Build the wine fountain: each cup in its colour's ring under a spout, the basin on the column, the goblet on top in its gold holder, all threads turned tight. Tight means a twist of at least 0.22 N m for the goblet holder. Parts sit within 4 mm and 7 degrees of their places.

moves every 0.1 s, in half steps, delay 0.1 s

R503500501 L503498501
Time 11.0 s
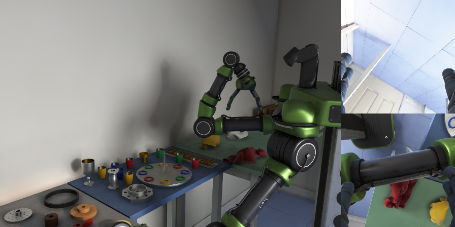C512 R588569604500600500405500530126t500425646i512574647m488574647e545594616 L460678412458588477588533466126t500575645i512426647m488426647e543650463

R503498501 L503496501
R503494501e500496500 L503490501e498492501
R503486501e500488500 L502482499e498484501
R503478501e500480500 L500474500e498474501
R503470501e500472500 L503468501e498468501
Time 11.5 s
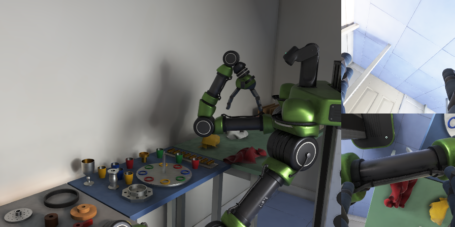C512 R588568604500600500405500530126t500425646i512574647m488574647e545593616 L460677412458588478588533466126t500575645i512426647m488426647e543649463

R503462501e500466500 L503460501e498460501
R503454503e501458502 L503452501e498454501
R505446502e501450502 L503444501e498448501
R505440502e500442500 L503438501e496444500
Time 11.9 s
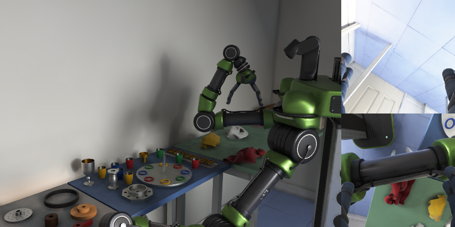C512 R588561604500600500405500530126t500425646i512574647m488574647e545587616 L460669412458588477588533466126t500575645i512426647m488426647e543642463

R504436500e500440500 L503434501e496442500
R503440501e500442500 L501436502e496442500
R503442501e500446500 L501440502e497444499
R503446501e500450500 L503444501e498446501
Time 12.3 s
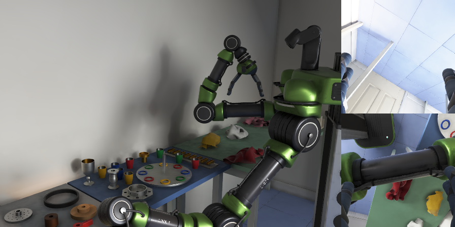C512 R588551604500600500405500530126t500425646i512574647m488574647e545576616 L460660412458588477588533466126t500575645i512426647m488426647e543633463

R503448501e500450500 L503446501e498446501
R503448501e500452500 L503446501e498446501
R503448501e500450500 L503446501e498446501
R503448501e500452500 L503446501e498448501
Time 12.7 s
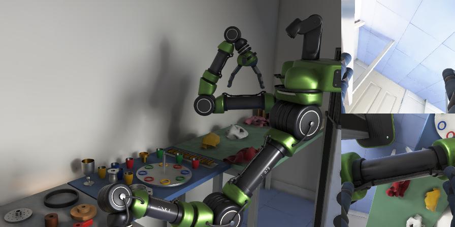C512 R588541604500600500405500530126t500425646i512574647m488574647e545567616 L459649412458588477588533466126t500575645i512426647m488426647e543624463

R503450501e500454500 L503448501e498448501
R505448502e500452500 L503446501e498448501
R505450502e501452502 L503448501e498448501
R505450502e501454502 L503448501e498448501
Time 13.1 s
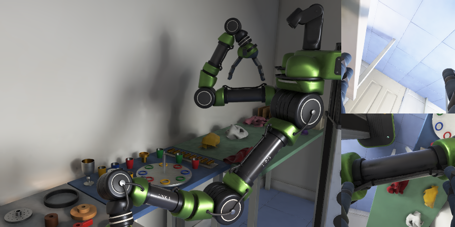C512 R588533604500600500405500530126t500425646i512574647m488574647e545558616 L459641412458588477588533466126t500575645i512426647m488426647e543615463

R503452501e500454500 L503448501e498448501
R503450501e500454500 L503448501e498448501
R503450501e500454500 L503448501e498448501
R503450501e500454500 L503448501e498448501
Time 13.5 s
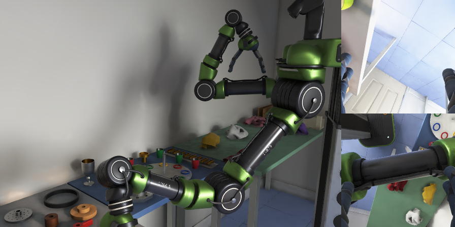C512 R588523604500600500405500530126t500425646i512574647m488574647e545549616 L459632412458588477588533466126t500575645i512426647m488426647e543606463

R503448501e500450500 L503444501e498448501
R503450503e500454500 L503448501e498448501
R505448502e500452500 L503446501e498446501
R505446502e500450500 L503444501e498444501
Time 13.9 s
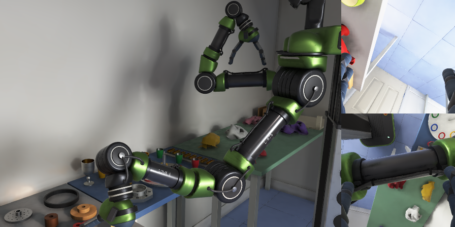C512 R588514604500600500405500530126t500425646i512574647m488574647e545541616 L459623412458588477588533466126t500575645i512426647m488426647e543597463

R504446500e500450500 L503444501e498444501
R503446501e500448500 L503442501e498444501
R503448501e500452500 L503446501e498446501
R503448501e500450500 L503446501e498446501
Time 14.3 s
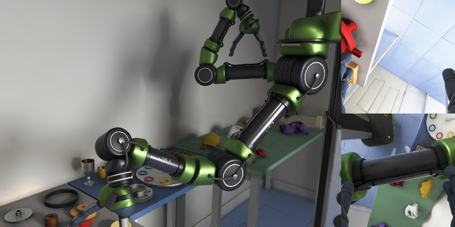C512 R588505604500600500405500530126t500425646i512574647m488574647e545531616 L459613412458588477588533466126t500575645i512426647m488426647e543588463

R503446503e500450500 L503444501e498446501
R505446502e500450500 L503444501e498446501
R505446502e500450500 L503444501e498446501
R504448500e500452500 L503446501e498446501
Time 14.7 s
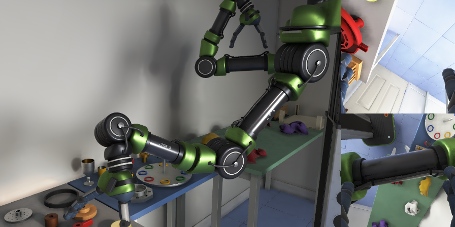C512 R588496604500600500405500530126t500425646i512574647m488574647e545522616 L459604412458588477588533466126t500575645i512426647m488426647e543579463

R503448501e500452500 L503446501e498446501
R503450501e500454500 L503448501e498446501
R503448503e500452500 L503444501e498446501
R505448502e500452500 L503446501e498446501
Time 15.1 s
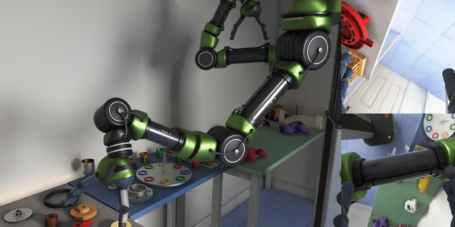C512 R588487604500600500405500530126t500425646i512574647m488574647e545513616 L459595412458588477588533466126t500575645i512426647m488426647e543570463

R505448502e500452500 L503446501e498446501
R505448502e500452500 L503446501e498446501
R503448501e500452500 L503446501e498446501
R503452501e502456499 L503448501e498448501
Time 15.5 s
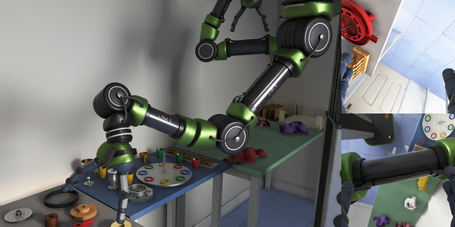C512 R588478604500600500405500530126t500425646i512574647m488574647e545504616 L459586412458588477588533466126t500575645i512426647m488426647e543561463

R503458501e502462499 L503456501e501450502
R505466502e502470499 L503464501e501456502
R505474502e502478499 L503472503e501466502
R505482502 L503480501e498478501
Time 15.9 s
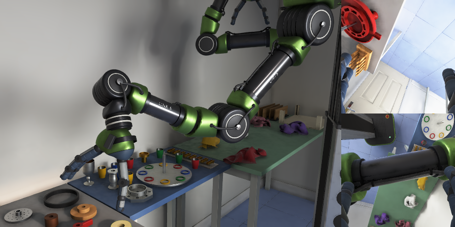C512 R588471604500600500405500530126t500425646i512574647m488574647e545497616 L459579412458588478588533466126t500575645i512426647m488426647e543552463

L503488501
hold
R503498501
hold
hold
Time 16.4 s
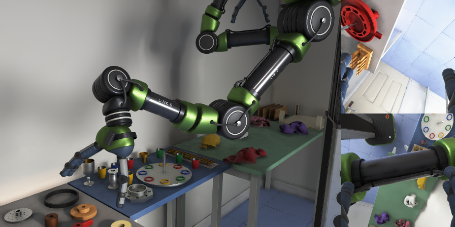C512 R588469604500600500405500530126t500425646i512574647m488574647e545495616 L459578412458588478588533466126t500575645i512426647m488426647e543550463

hold
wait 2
R505500502499498496500
R507502502497496493500
R506504500497494486500
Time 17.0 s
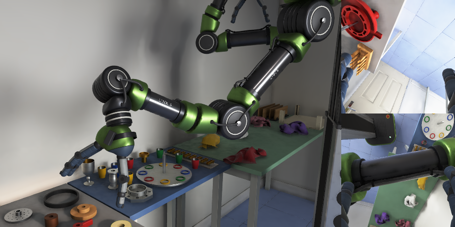C512 R588469604501600500405501530126t500425646i512574647m488574647e545495616 L459578412458588477588533466126t500575645i512426647m488426647e543550463

R508504499497494480500
R510504498495492476500
R511504500493490470500
R511504500493486464500
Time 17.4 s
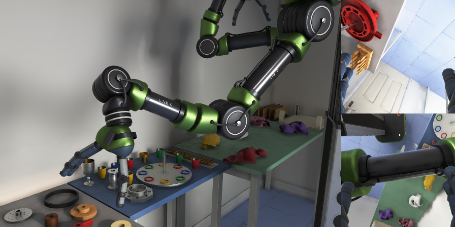C512 R589470604513599498404513525126t500425646i512574647m488574647e545500614 L459578412458588478588533466126t500575645i512426647m488426647e543550463

R511504500494484460500
R509504501491482454500
R507502502492482450500
R505500502490480444500
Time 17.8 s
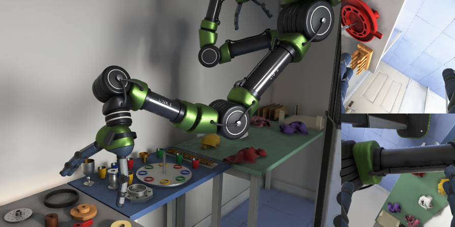C512 R591471603538592496409538515126t500425646i512574647m488574647e547510610 L459578412458588477588533466126t500575645i512426647m488426647e543550463

R505496502487480441500
R505494502481480437500
R509490501471480434500
R515482499461484429500
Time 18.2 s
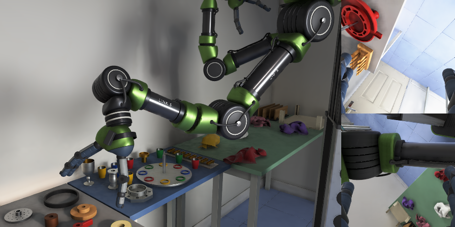C512 R592470603569572495428569500126t500425646i512574647m488574647e553524605 L459578412458588478588533466126t500575645i512426647m488426647e543550463

R520472497449492425500
R519462495440502420500
R511452496434514416500
R495446498431522412500
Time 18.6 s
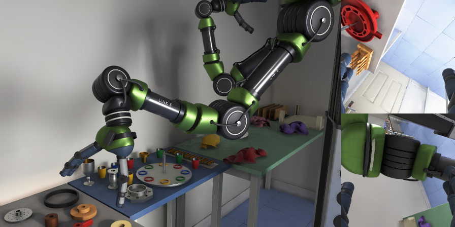C512 R595464602594530482465590472126t500425646i512574647m488574647e564541604 L459578412458588478588533466126t500575645i512426647m488426647e543550463

R475444501434532409500
R452446503437540406500
R428454507442546402500
R406470511450552399500
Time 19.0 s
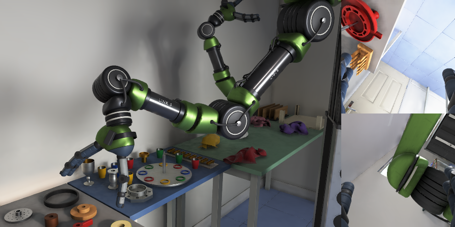C512 R591454601591475465501582443126t500425646i512574647m488574647e582558604 L459578412458588478588533466126t500575645i512426647m488426647e543550463

R386490515457556396500
R370518518467560393500
R362548519477562391500
R359582518489562389500
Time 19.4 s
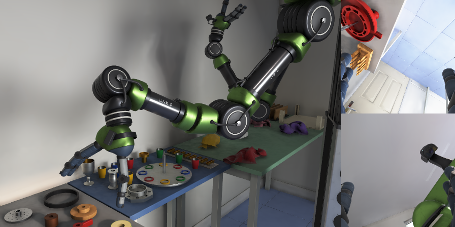C512 R571449603544421457521555419126t500425646i512574647m488574647e605569601 L459578412458588478588533466126t500575645i512426647m488426647e543550463

R365614516498560390500
R376646512508554388500
R396676507516548389500
R421698500525542390500
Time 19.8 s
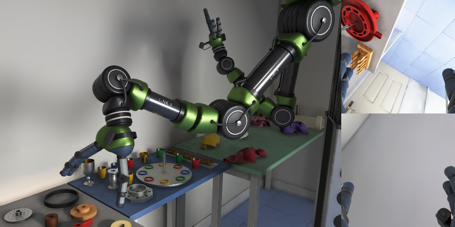C512 R542471606461418458520537409126t500425646i512574647m488574647e630575596 L459578412458588478588533466126t500575645i512426647m488426647e543550463

R449718489532532392500
R477736479541524391500
R496748472547514391500
R505746473548502395500
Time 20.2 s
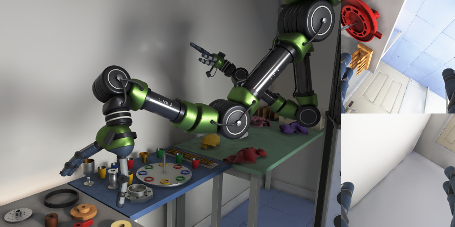C512 R532505604417461459526538411126t500425646i512574647m488574647e656573588 L459578412458588478588533466126t500575645i512426647m488426647e543549463

R501732487546496400500
R498716507542496406500
R499698530537502411500
R509680546533506415500
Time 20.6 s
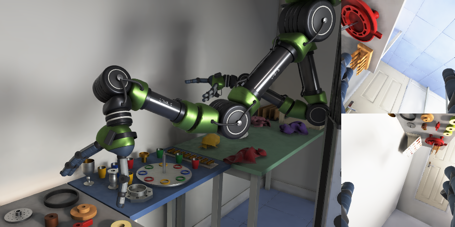C512 R531552602415533459552538423126t500425646i512574647m488574647e665570584 L459578412458588477588533466126t500575645i512426647m488426647e543549463

R522658558528512419500
R536640563525516423500
R547620568522520428500
R553600568520522433500
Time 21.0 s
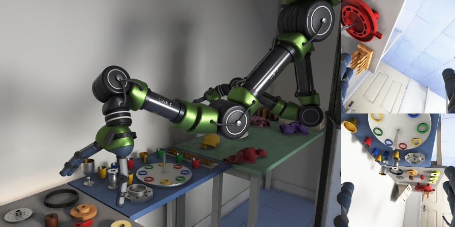C512 R535581612439574473561523424126t500425646i512574647m488574647e658572586 L459578412458588477588533466126t500575645i512426647m488426647e543549463

R556582565518524440500
R558566559516524445500
R558552553513524450500
R558538547511524455500
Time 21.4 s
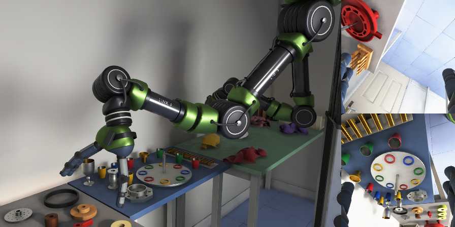C512 R545596623467594488556509418126t500425646i512574647m488574647e652573589 L459578412458588478588533466126t500575645i512426647m488426647e543549463

R553528540509522460500
R547520534508522465500
R542516527509518471500
R536510521506516476500
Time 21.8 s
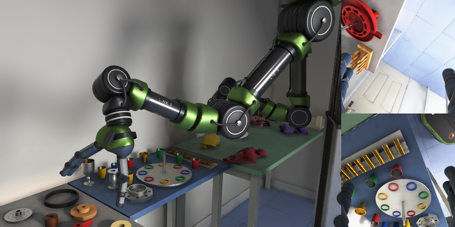C512 R554601630489599496546502411126t500425646i512574647m488574647e647574590 L459578412458588478588533466126t500575645i512426647m488426647e543549463

R530506517504512482500
R522504513503510486500
R514502508
hold
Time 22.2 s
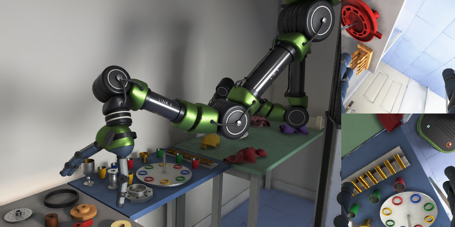C512 R559603632498600499540500408126t500425646i512574647m488574647e645574591 L459578412458588477588533466126t500575645i512426647m488426647e543549463

hold
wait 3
R505498502
hold
hold
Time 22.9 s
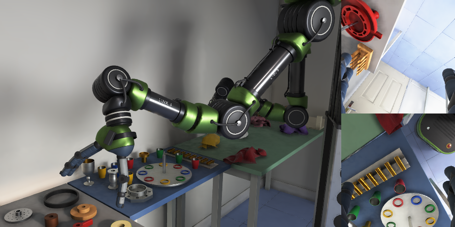C512 R559603633500600500539500408126t500425646i512574647m488574647e644574591 L459578412458588477588533466126t500575645i512426647m488426647e543549463

hold
Rt500503500i500497500m500497500 L503500520501514502500t500497500i500504500m500504500
Rt500512500i500489500m500489500 L505504543501532502500t500488500i500512500m500512500
Ri500488500m500488500 L512512579499558503500t500488500i500512500m500512500
Rt500511499i500489499m500489499 L523518607499578503500t500489500i500511500m500511500
